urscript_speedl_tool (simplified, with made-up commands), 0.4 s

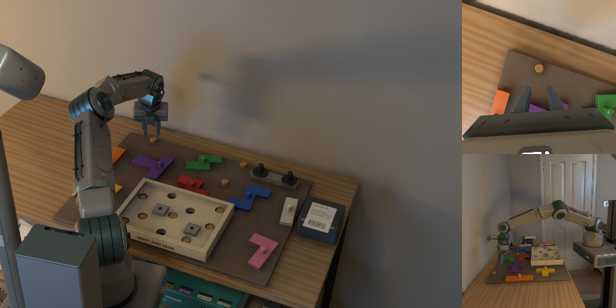R -198 1273 1830, -2 98 21, 100 1 5, 32. Base. Camera 1363, 3 59 80, 100 -6 0

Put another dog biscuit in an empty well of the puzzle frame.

speedl(in_tool([0.089, 0.004, 0.077, -0.08, 0.07, 0.31]), a=5)
rq_move(180)
set_base([0.000, 0.000, 0.000])
